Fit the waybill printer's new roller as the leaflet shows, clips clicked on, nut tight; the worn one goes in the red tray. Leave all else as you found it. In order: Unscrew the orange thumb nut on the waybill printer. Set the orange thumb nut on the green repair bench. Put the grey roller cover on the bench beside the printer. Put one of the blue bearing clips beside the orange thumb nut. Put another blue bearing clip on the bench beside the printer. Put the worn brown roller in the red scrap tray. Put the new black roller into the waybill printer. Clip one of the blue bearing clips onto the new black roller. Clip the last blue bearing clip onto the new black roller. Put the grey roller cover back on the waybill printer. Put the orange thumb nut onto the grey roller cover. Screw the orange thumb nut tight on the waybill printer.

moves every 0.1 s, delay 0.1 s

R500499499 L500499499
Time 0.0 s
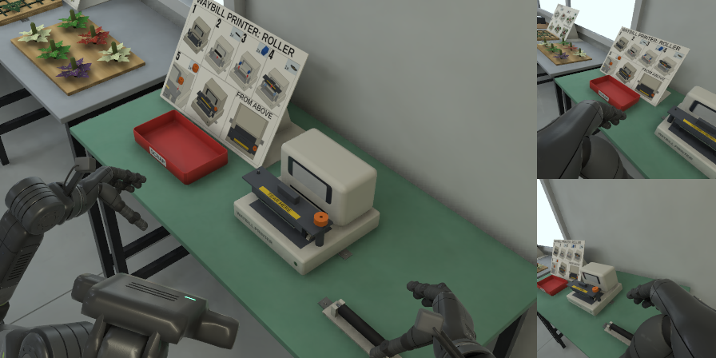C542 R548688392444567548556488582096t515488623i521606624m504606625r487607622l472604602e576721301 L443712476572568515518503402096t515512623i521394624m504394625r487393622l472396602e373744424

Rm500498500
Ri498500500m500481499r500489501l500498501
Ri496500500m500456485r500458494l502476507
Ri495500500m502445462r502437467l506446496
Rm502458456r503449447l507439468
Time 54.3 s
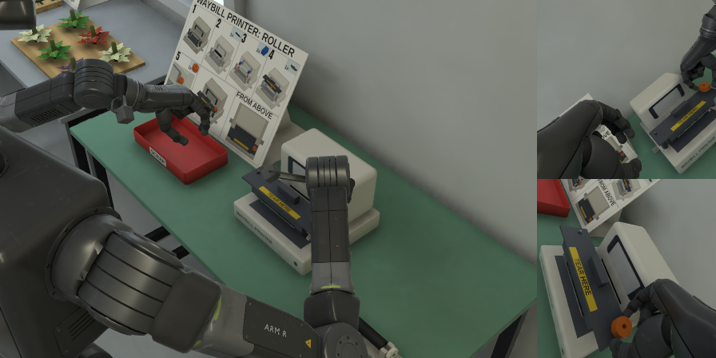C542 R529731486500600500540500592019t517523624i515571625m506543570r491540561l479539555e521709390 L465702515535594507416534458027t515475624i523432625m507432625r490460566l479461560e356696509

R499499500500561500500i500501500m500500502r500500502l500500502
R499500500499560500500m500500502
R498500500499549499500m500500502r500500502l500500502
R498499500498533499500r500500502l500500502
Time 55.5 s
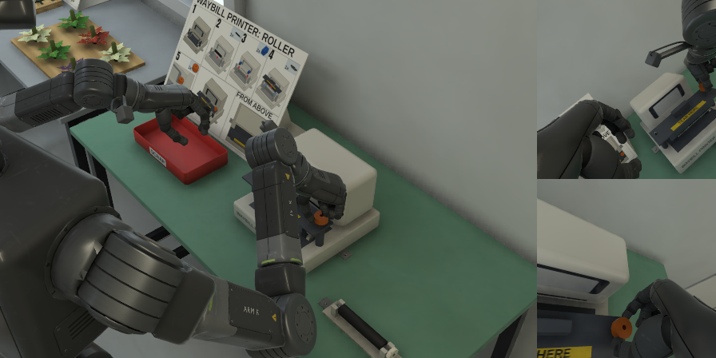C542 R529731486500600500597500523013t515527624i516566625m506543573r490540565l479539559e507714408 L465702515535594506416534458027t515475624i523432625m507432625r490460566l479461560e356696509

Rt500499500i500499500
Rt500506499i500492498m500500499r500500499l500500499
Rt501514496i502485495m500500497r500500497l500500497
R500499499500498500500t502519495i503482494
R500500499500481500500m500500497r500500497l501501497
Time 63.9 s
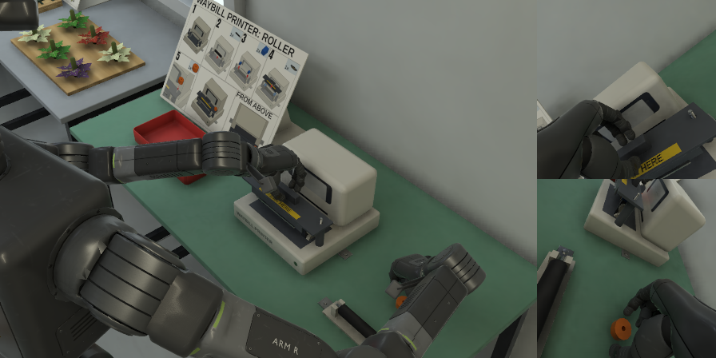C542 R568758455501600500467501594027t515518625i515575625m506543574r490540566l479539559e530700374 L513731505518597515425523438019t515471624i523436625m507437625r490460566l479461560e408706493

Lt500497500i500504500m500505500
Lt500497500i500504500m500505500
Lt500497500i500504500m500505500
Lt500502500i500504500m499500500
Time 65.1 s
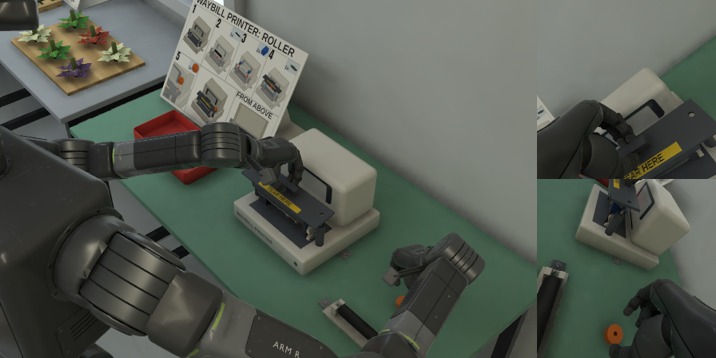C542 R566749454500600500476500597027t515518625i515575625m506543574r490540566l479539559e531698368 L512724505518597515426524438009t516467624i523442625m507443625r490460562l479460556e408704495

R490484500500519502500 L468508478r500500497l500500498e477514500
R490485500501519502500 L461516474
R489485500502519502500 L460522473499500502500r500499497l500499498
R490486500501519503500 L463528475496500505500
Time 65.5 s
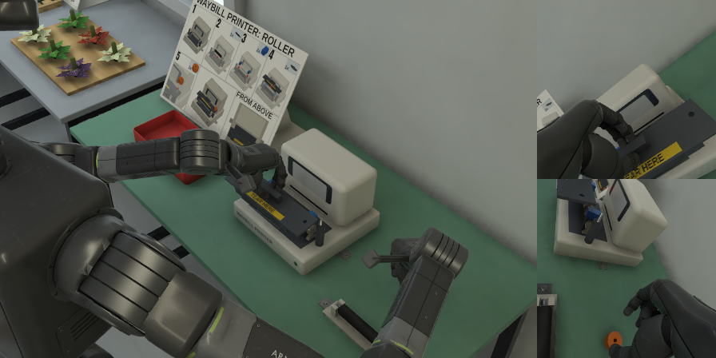C542 R563743455497600501502499600027t515518625i515575625m506543574r490540566l479539559e530697361 L500727496518597515426524438009t516467624i523442625m507443625r490460559l479460553e397711494

R490486500501519503500 L472530481493500508500
R491486501501519503500 L484531490490500512500r500499499l500499499
R490487501501520502500 L494529497489500514500
R491487501500520502500 L500527501489500514500e514496499
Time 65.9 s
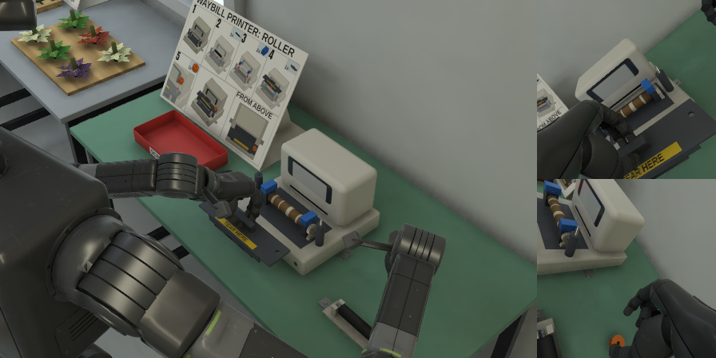C542 R559737455494600505531498595027t515518625i515575625m506543574r490540566l479539559e529696357 L490741489504600503424505436009t516467624i523442625m507443625r490459557l478459552e394714491

R490487500500519502500 L501524501491500511500r499499499e512496499
R489486500501519503500 L500521501494500507500
R489486500501519503500 L499518500497500503500
R489486500500519503500 L499516500
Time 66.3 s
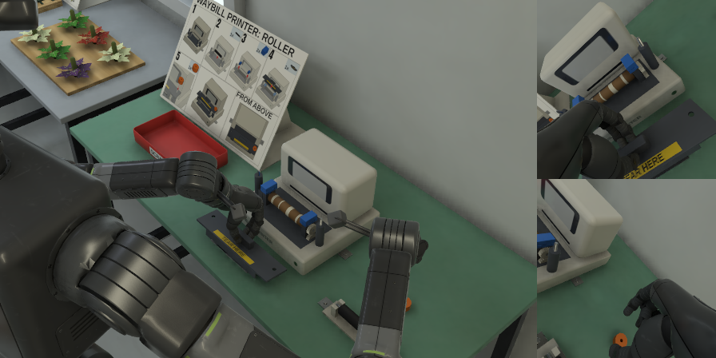C542 R555732455492599507556498583027t515518625i515575625m506543574r490540566l479539559e527698356 L490750489492599494424490436009t516467624i523442625m507443625r490458556l478458551e397714490

R490487500500519502500 L499513500
R491487500501517502500 L499508500500500500500
R493489500501514502500 L499504500
R494492500500510501500 L499502500
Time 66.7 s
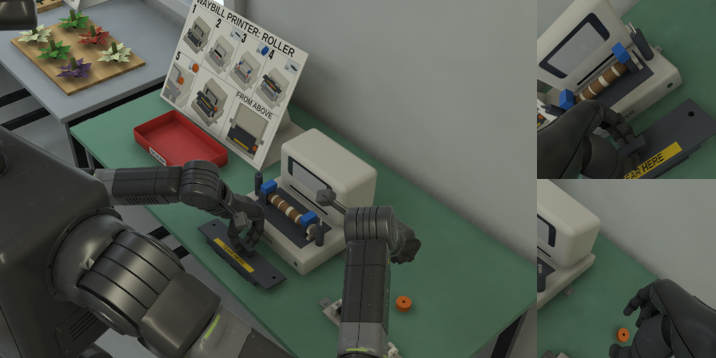C542 R552728455491599510572499569027t515518625i515575625m506543574r490540566l479539559e526700358 L490754489492599493424489436009t516467624i523442625m507442625r490458556l478458551e397715489

R496495501500506500500 Lt500494498i500503499m500504498
Lt500501500i500501500m500501500
L499498500i500499500m500499500
L499496500t500502500i500498500m500498500
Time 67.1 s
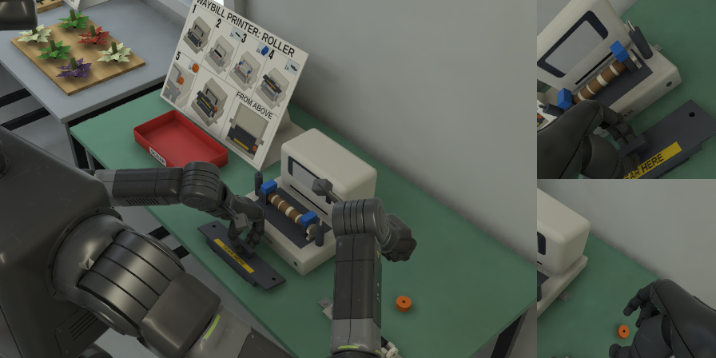C542 R551727455491599511577500564027t515518625i515575625m506543574r490540566l479539559e526701359 L490755489492599493424489436011t516468624i524441625m507442626r490458556l478458551e397715489

Lt500502500i500498500
L499497500t500503500i500497500m500497500
Lt500505500i500494500m500492500r500501504l500501502
Ll501503503
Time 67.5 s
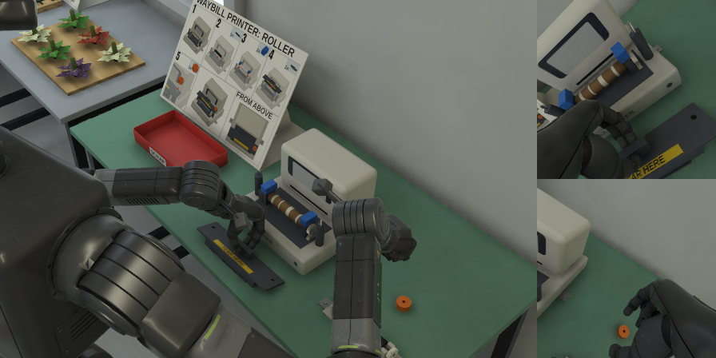C542 R551727455491599511577500564027t515518625i515575625m506543574r490540566l479539559e526701359 L490754489492599493424489436017t515471624i524438625m507439626r490458556l478458551e397714489

Li500496500r501502504l501502505
L499498500i500498500r500501505l500501503
L499493500l500500502
L498487500r500499503l500500502
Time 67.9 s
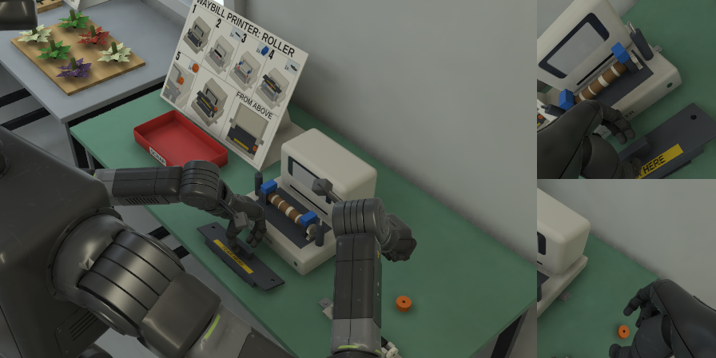C542 R551727455491599511577500564027t515518625i515575625m506543574r490540566l479539559e526701359 L490754489492599493424489436026t515474624i524433625m507432626r490460562l478461556e397714489

L496481500r500500502
R498498500 L492479499r500500502l501500502
R495498505 L483477497
R490498512 L473477495l500500502
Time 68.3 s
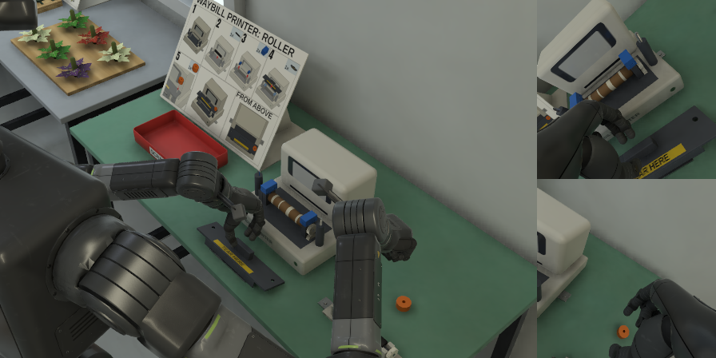C542 R551726455491599511577500564027t515518625i515575625m506543574r490540566l479539559e526701360 L488747489492599493424490436026t515474624i524433625m507432626r490460565l479461558e396713491

R482498522 L462476495500501499500l500500501e473500511
R475497531499500501500 L455475497501501498500e465499513
R470496539 L451475503502503494500
R468496543 L452477511503505491500
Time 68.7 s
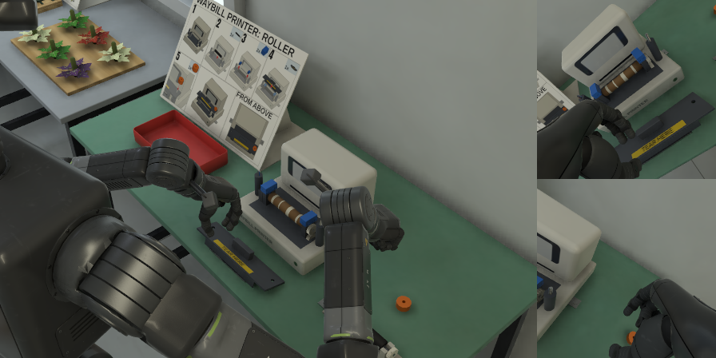C542 R544726465491599510577501564027t515518625i515575625m506543574r490540566l479539559e525706372 L473737487495600495423493437026t515474624i524433625m507432626r490460566l479461559e382713496

R467497544 L455481519504508488500
R468497543 L460484523505508486500
R469499541 L463486525506509485500
R471501536 L466487525506508485500
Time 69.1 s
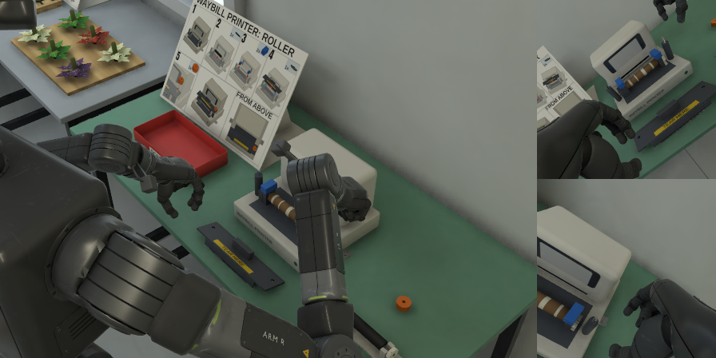C542 R531725483491599510577501564027t515518625i515575625m506543574r490540566l479539559e520709391 L457730495512599501417510445026t515474624i524433625m507432626r490460566l479461559e354708499

R478508527 L469488524506508486500
R487514516 L473490521505507487500
R495519507 L480492515504506490500
R498521502 L487494510502504493500
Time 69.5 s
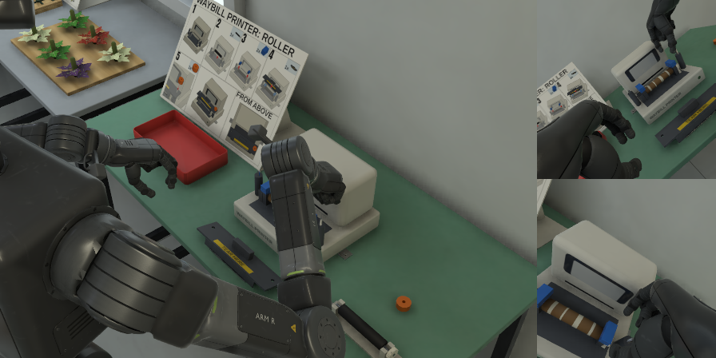C542 R523729493491599510577501564027t515518625i515575625m506543574r490540566l479539559e516711398 L445725505530595506416530455026t515474624i524433625m507432626r490460566l479461559e331696497

R500520499
R500516499t500504500i499498500
R501510499t500509500i499492500 L500500500
R500506499t500513500i500488500
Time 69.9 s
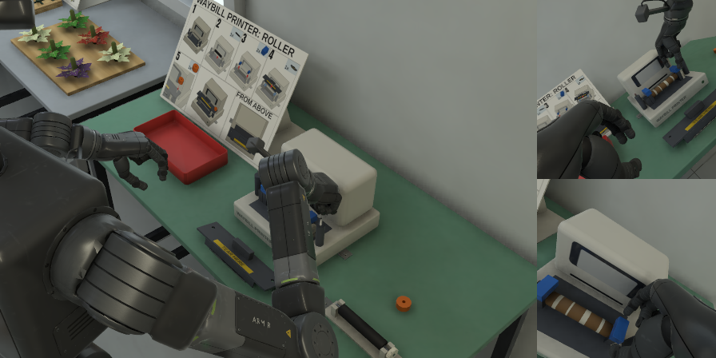C542 R523736493491599510577501564024t515520625i515574625m506543574r490540566l479539559e514713397 L443724506535594506416534458026t515474624i524433625m507432626r490460566l479461559e327693497

R500503499t500506500i500493500
R500502499t501509497i502491497m500500499r500500499l500501500
Rt502521493i503479493m500500497r500500497l501501498
Rt504533487i506468487 L501499499
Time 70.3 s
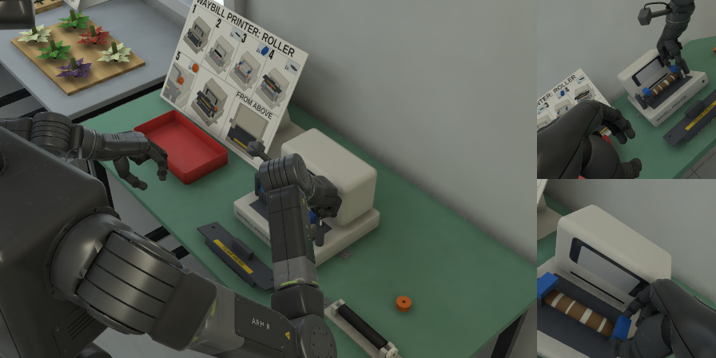C542 R523738493491599510577500564015t515526624i515569625m506543573r490540566l478539559e514714396 L443724507535594506416534458026t515474624i524433625m507432626r490460566l479461559e327693497

Rm500500497r500500497l501501497
Rt504532487i506468487m500500497r500500497
Rm500500497r500500497l500500498
Rm500500497r500500497l500500498
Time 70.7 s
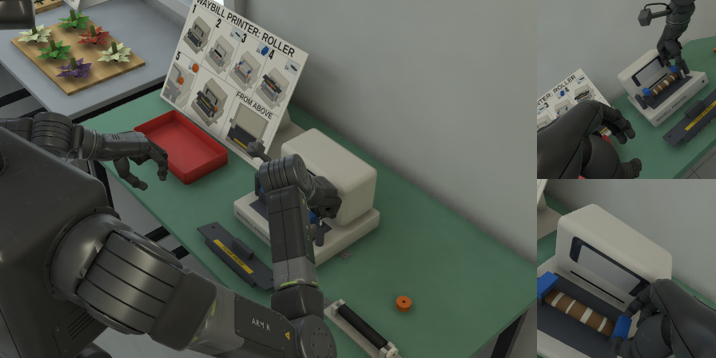C542 R523738493491599510577500564013t515528624i515568625m507544569r490540561l479540555e514714396 L443724506535594506416534458026t515474624i524433625m507432626r490460566l479461559e327693497

hold
Rm500500497r500501497l500501498 L502499499
hold
Rm500500497r500501498l500501498
hold
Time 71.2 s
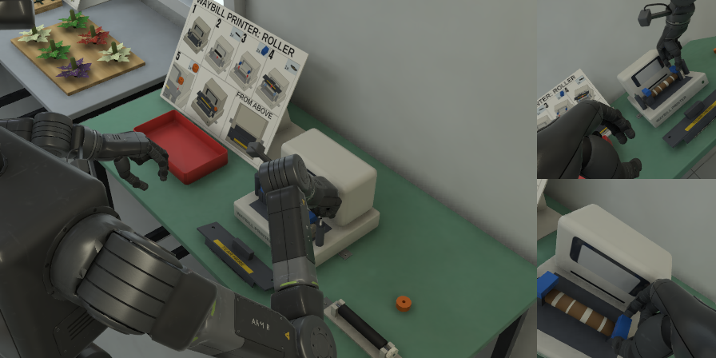C542 R523738493491599510577500564013t515528624i515568625m507544565r490541558l479541553e514714396 L444724506535594506416534458026t515474624i524433625m507432626r490460566l479461559e328693497

Rm500501498r499501499l500501498
hold
R500499500
R500496500t503532487r500501499
R500492500
R500489499
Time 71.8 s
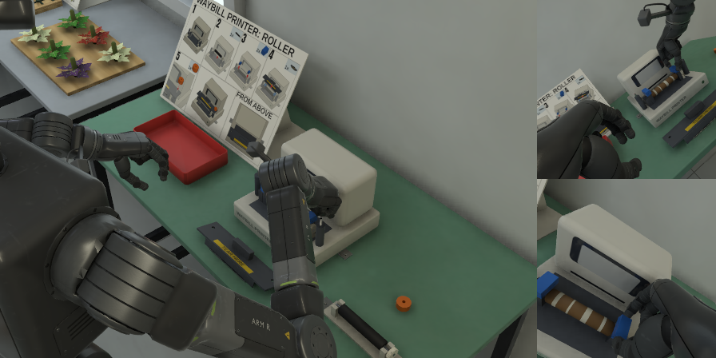C542 R523737493491599510577501564014t515528624i515568625m507545563r490542556l478542551e514714397 L444724506535594506416534458026t515474624i524433625m507432626r490460566l479461559e328693497

R500487499
R500488499e506495503
R501482499 Le500497502
R502475498
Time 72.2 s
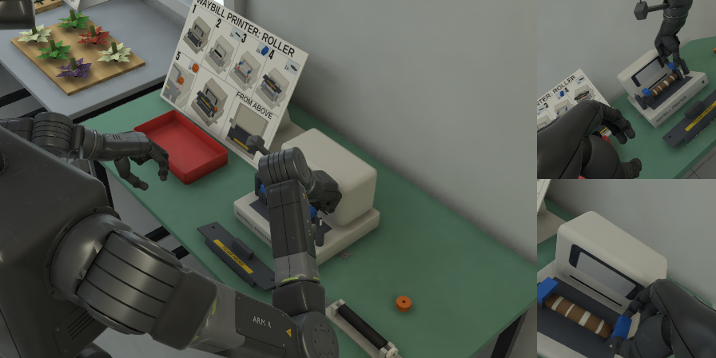C542 R523733493491599510577501564014t515528624i515568625m507545563r490542556l478542551e516712398 L444724506535594506416534458026t515474624i524433625m507432626r490460566l479461559e328693497

R508473490t503528490i505471490r500501500
R516479478t503525491i505474491
R526490466t502523492i504476492
R532500459t502520494i503478493
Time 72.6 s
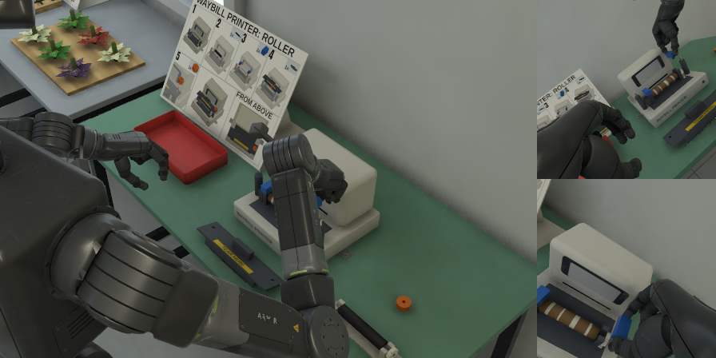C542 R527724488491599510577500564014t515528624i516568625m507545563r490543556l478542551e520709393 L444724507535594506416534458026t515474624i524433625m507432626r490460566l479461559e328693497

R536511459t502519494i502479493
R538522465
R537532472i503480494
R537537477t503524492i503476491
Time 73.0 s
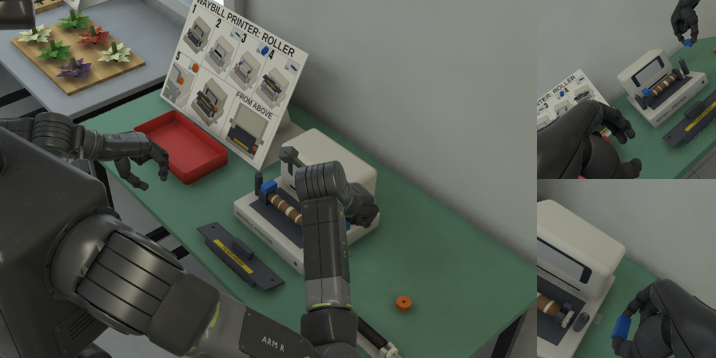C542 R541730473491599510577501564014t515527624i516568625m507545563r490543556l478542551e523708376 L444724506535594506416534458026t515474624i524433625m507432626r490460566l479461559e328693497

R533538480t504528490i504471489
R529536483t504530489i505470488
R522532487
R513527493t504532488i504468487
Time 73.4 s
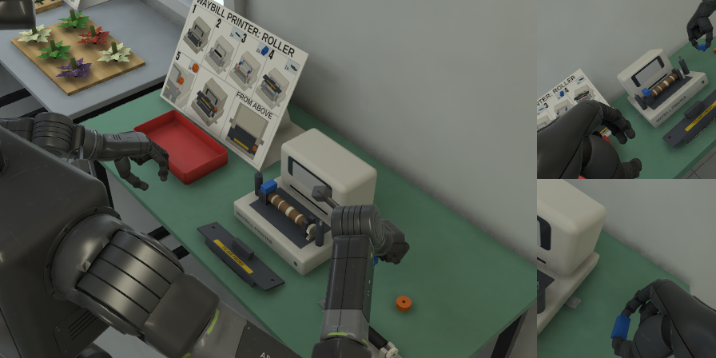C542 R554745465490599510577501564014t515527624i514568625m507545563r490543556l478542551e522708368 L444724506535594506416534458026t515474624i524433625m507432626r490460566l479461559e328693497

R505522497t503530488i505470488
R501519500t503529489i505472489
R499514500t503526491i503474491
R499510500t506529489i498470487
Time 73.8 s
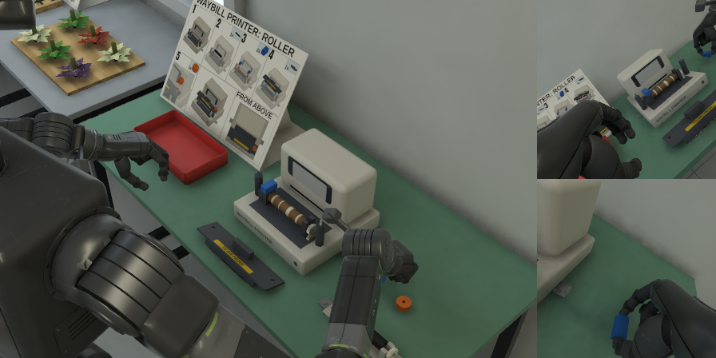C542 R557754464490599510577501564013t513528624i519568625m507545563r490543556l478542551e520710367 L444724506535594506416534458026t515474624i524433625m507432626r490460566l479461559e328693497

R500505500t507530489
R500503500t506528490i502472489
Rt503515496i500485496
Rt499500500i499500500
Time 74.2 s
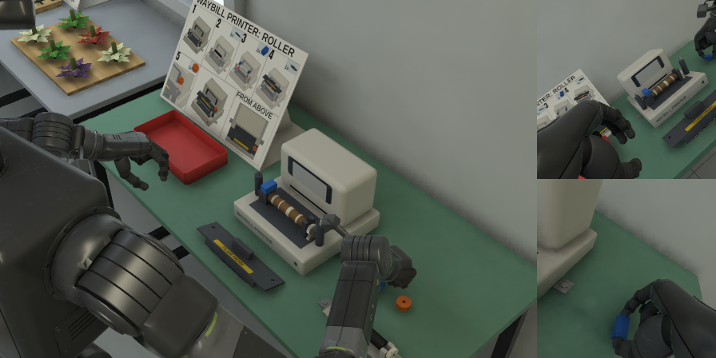C542 R557756464491599510577501564014t515528624i520568625m507545563r490543556l478542551e519710368 L444724506535594506416534458026t515474624i524433625m507432626r490460566l479461559e328693497

R500499500t499499500i499501500
Rt499499500i499501500
Rt500498500i500501500
Rt500498500i500502500
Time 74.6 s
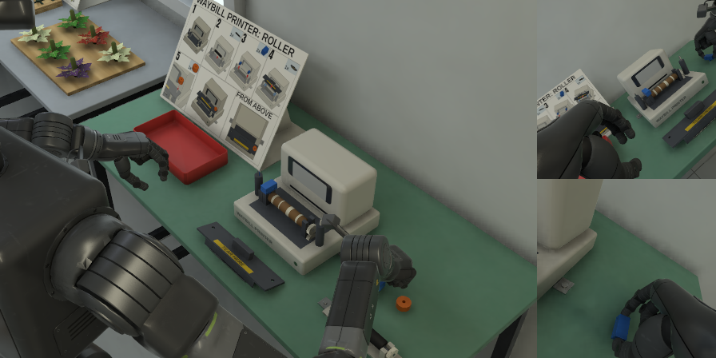C542 R556756464491599510577501564017t514525624i518570626m507545563r490543556l478542551e519710368 L444724506535594506416534458026t515474624i524433625m507432626r490460566l479461559e328693497

Rt501491500i499508500m500499504r500498503l500499503
Rt501493500i498507500m500500506r500497504
Ri498504500m500500506r500498507l501498506
R500500500i498499500m500500506l500499503
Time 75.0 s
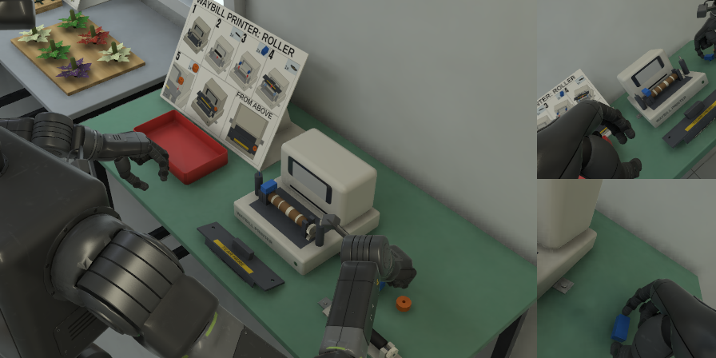C542 R557756464491599510577501564028t515518624i517577626m507544568r490541559l478541553e519710368 L444724506535594506416534458026t515474624i524433625m507432626r490460566l479461559e328693497

R501500500m500499505r500500504l500500503
Rr500500502l500500502
Rm499500502r500500502
Rr500500502
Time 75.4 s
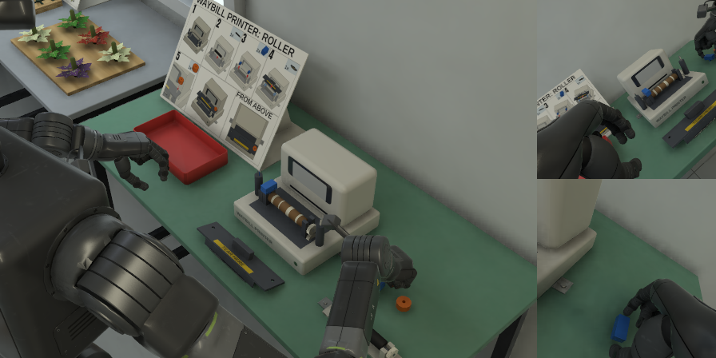C542 R557756464491599510577501564027t515517624i515576626m506543573r490540565l478540558e519710368 L444724506535594506416534458026t515474624i524433625m507432626r490460566l479461559e328693497

Rm500500501l500500501
R500498500e503497498
R500493500
R499487500l501499501
R497483501
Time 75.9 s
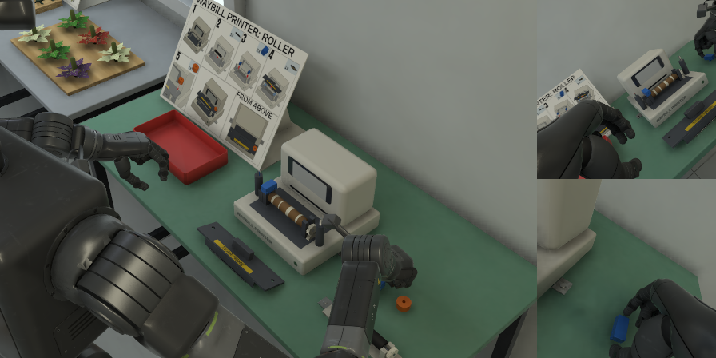C542 R557755464491599510577501564027t515517624i515576626m506543574r490540566l478540559e521709367 L444724506535594506416534458026t515474624i524433625m507432626r490460566l479461559e328693497

R494479503
R487474507
R478468512
R469463517
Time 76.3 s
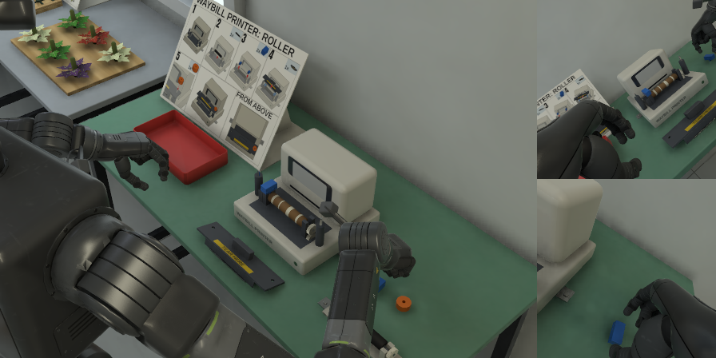C542 R553746466491599510577500564027t515517624i515576626m506543574r490540566l479539559e522708369 L444724506535594506416534458026t515474624i524433625m507432626r490460566l479461559e328693497

R465460520
R462459522
R462462525501500501500
R461471531502500502500
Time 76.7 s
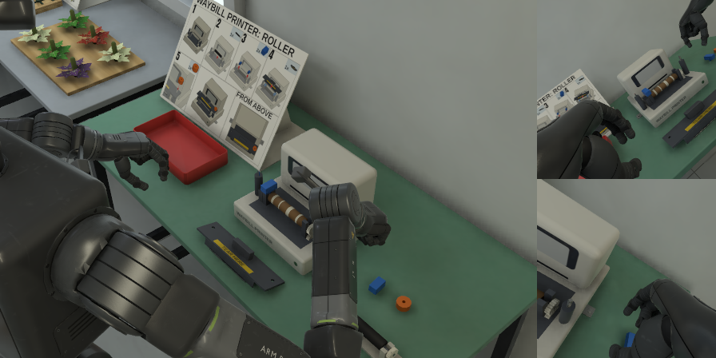C542 R539730474491599511577500564027t515517624i515576626m506543574r490540566l479539559e522709380 L444724506535594506416534458026t515474624i524433625m507432626r490460566l479461559e328693497

R461481538503500502500
R463491543503500503500
R465497545504500503500
R465500546505500504500e482502539
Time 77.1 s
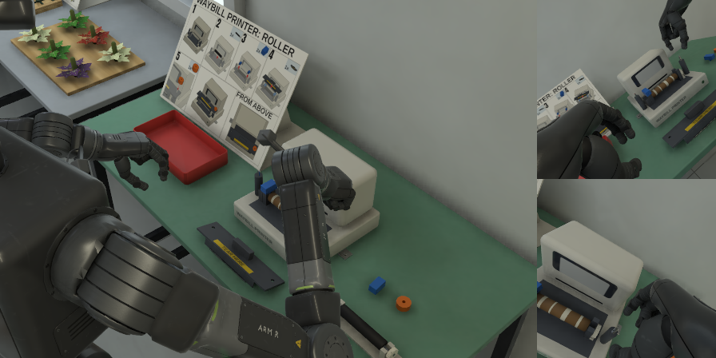C542 R524723489488598515577500563027t515517624i515576626m506543574r490540566l479539559e516711398 L444724506535594506416534458026t515474624i524433625m507432626r490460566l479461559e328693497

R465502546505499504500
R466502545505500503500
R467503543505500503500
R474508533504500503500e487498523
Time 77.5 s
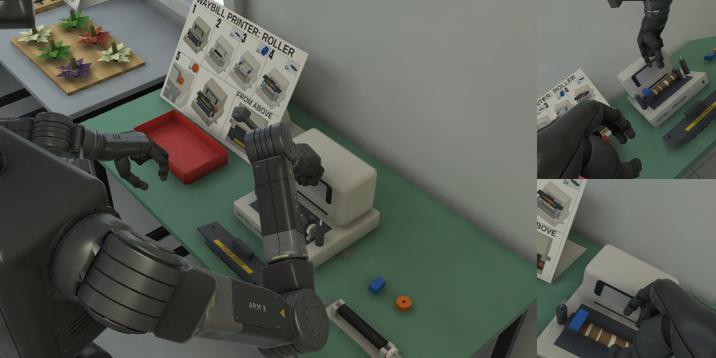C542 R510724508483596521577500564027t515517624i515576626m506543574r490540566l479539559e507711412 L444724506535594506416534458026t515474624i524433625m507432626r490460566l479461559e328693497

R483515522503500502500e497496511
R493521510e500500501
R497522504e498504496 L501499498501500500500
R500521500
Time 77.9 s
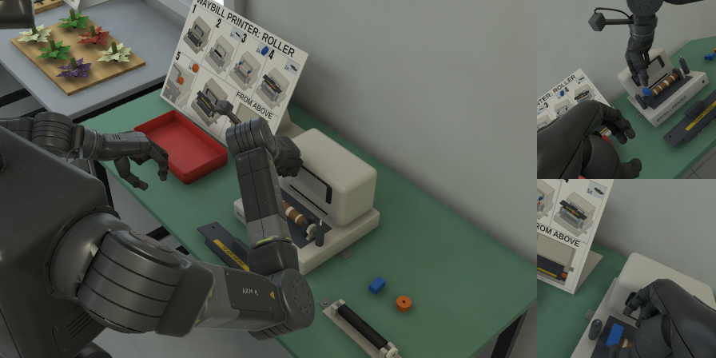C542 R503731517481595523577500564027t515517624i515576626m506543574r490540566l479539559e506711415 L444724507535594506416534458026t515474624i524433625m507432626r490460566l479461559e328693497

R500518499t500503500i499496499 L500499499
R500512499t500508500i499491499
R500506499t500512500i500487500
R501503499t500511500
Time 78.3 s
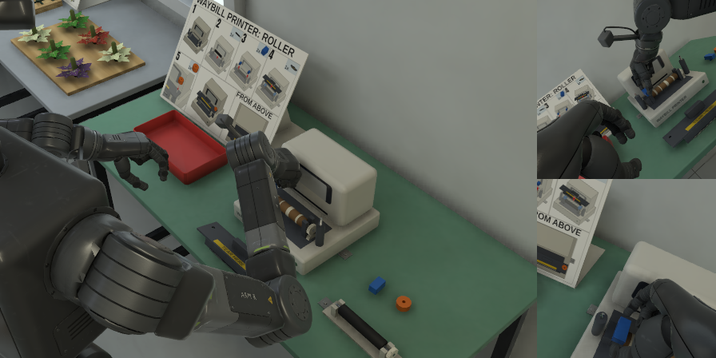C542 R503737517481595524577500564020t515522624i515570625m507543574r490540566l479539559e505713414 L444724506535594507416534458026t515474624i524433625m507432626r490460566l479461559e328693497

Rt501501499i501498499
Rt502513496i503486495m500500498r500500498l500500498
Rt502526491i504475490m500500497r500500497
Rt503531488i505470487m500500497l501500497
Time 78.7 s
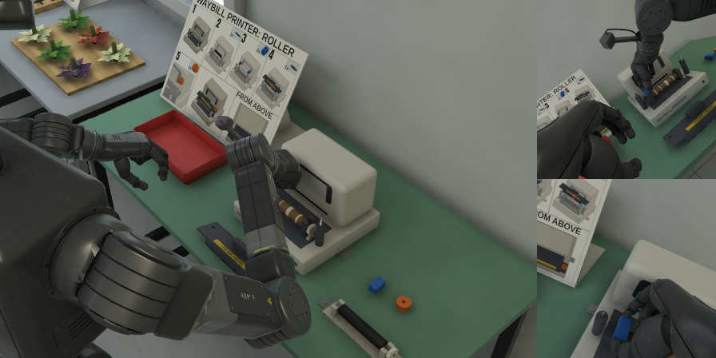C542 R503738517481595524577500564015t516525624i516567625m507543573r490540565l479539558e505713414 L444724506535594507416534458026t515474624i524433625m507432626r490460566l479461559e328693497

Rm500500497r500500497
Rt503532488i506469487m500500497r500500497l501501497
R501498498m500500497r500500497
R501495498m500500497r500500497l500500498
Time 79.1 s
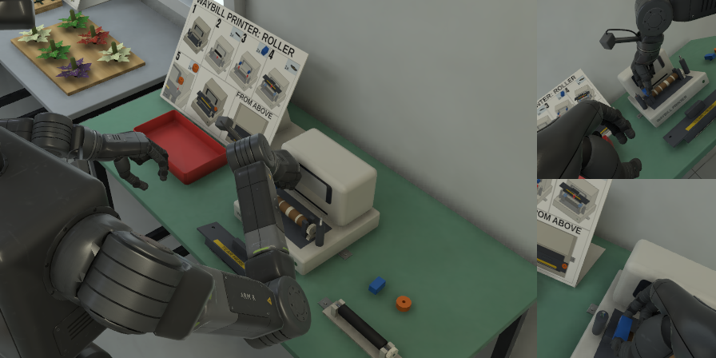C542 R503738517481595524577500564014t515526624i515567625m507543569r490540562l479540555e505713414 L444724507535594507416534458026t515474624i524433625m507432626r490460566l479461559e328693497

R501492499m500500497r500500497l500500498
R501488499
R500488499m500500497r500501498l500501498
R500487499
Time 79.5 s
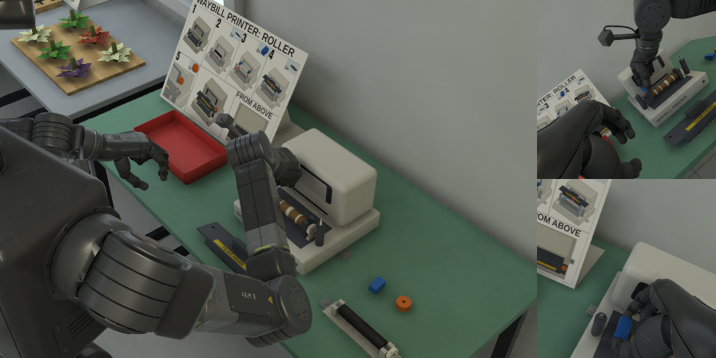C542 R503735517481595524577500564014t515526624i515567625m507543566r490540559l479540553e506712414 L444724507535594507416534458026t515474624i524433625m507432626r490460566l479461559e328693497

R500482498
R502474497m500501498r499501499l500501499
R508473490t502529489i505471488
R517479478t502528490i505472489m500501499r500501499
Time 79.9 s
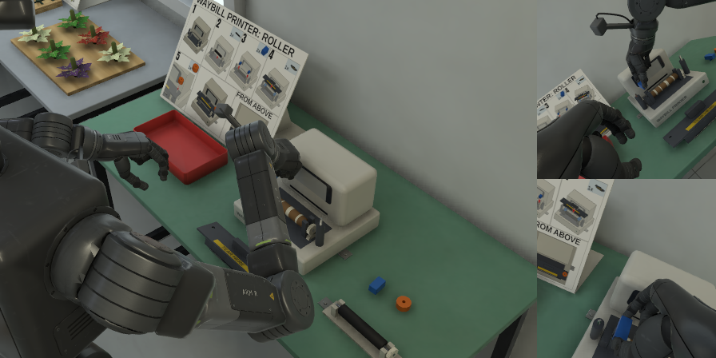C542 R503727517481595524577500564014t515526624i515567625m507544563r490541557l478541551e507710415 L444724507535593507416534458026t515474624i524433625m507432626r490460566l479461559e328693497

R526489466t502527491i503473490r500501499
R533495458t506530489i499469487e524501460
R536498454t509530488i501468486r500501499
R536499453t507529489i505471488
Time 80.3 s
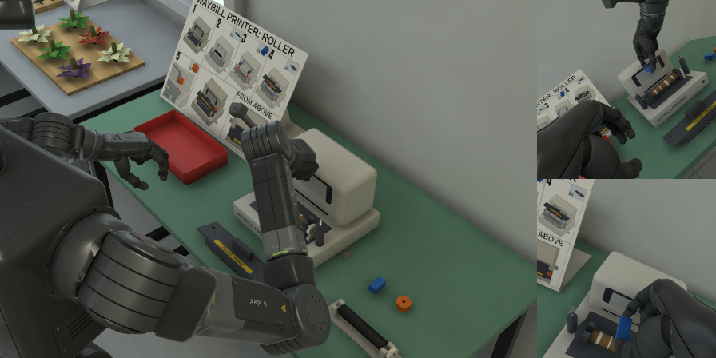C542 R514723503481595524577499563014t514526624i515567625m507545563r490542556l478541551e516710401 L444724506535594507416534458026t515474624i524433625m507432626r490460566l479461559e328693497

R536500453t505527491i505474490
R536500454t503525492i502475491
R536505457t505529489i497469486
R537514462t507531489i500468486
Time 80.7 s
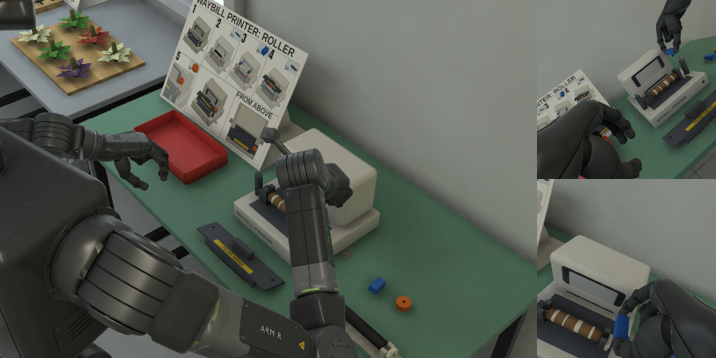C542 R529724485481595524577500564014t514527624i520567625m507545563r490543556l478541551e522709382 L444724506535594507416534458026t515474624i524433625m507432626r490460566l479461559e328693497

R536527471t507531488
R533539483t505530489i504471488
R527545493t502527490i505474490e496502486
R523544497t500525492i503476491
